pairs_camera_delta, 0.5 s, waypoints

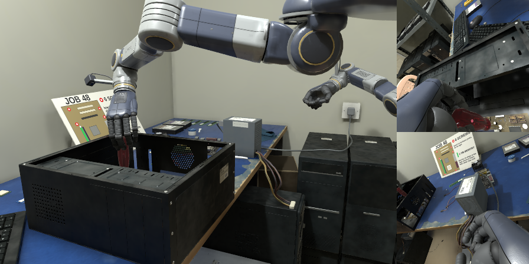R 467 -108 1235, -30 67 -68, -86 12 50, 7, tips 17 31 106, 18 63 108, 6 44 74, -10 40 66, -21 39 59. L -208 30 848, 9 96 26, 2 -27 96, 23, tips 16 -29 124, 20 -66 125, 5 -67 125, -13 -62 121, -28 -65 109. Base. Camera 411, -2 -97 -24

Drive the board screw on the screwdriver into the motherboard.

R: position x=+1 y=+0 z=+0 rotation rx=+0.0 ry=+0.0 rz=+0.1 grip=+1 index index_x=-1 index_y=+1 index_z=+0 middle middle_x=+0 middle_y=+0 middle_z=+0 ring ring_x=+0 ring_y=+0 ring_z=+0 little little_x=+0 little_y=+0 little_z=+0 | L: position x=+0 y=+3 z=+1 grip=-15 thumb thumb_x=+3 thumb_y=-37 thumb_z=-17 index index_x=+0 index_y=+22 index_z=-8 middle middle_x=+1 middle_y=+17 middle_z=-8 ring ring_x=+0 ring_y=+0 ring_z=+0 little little_x=+0 little_y=-1 little_z=+0 | base forward=+0 left=+0 turn_left=+0.0
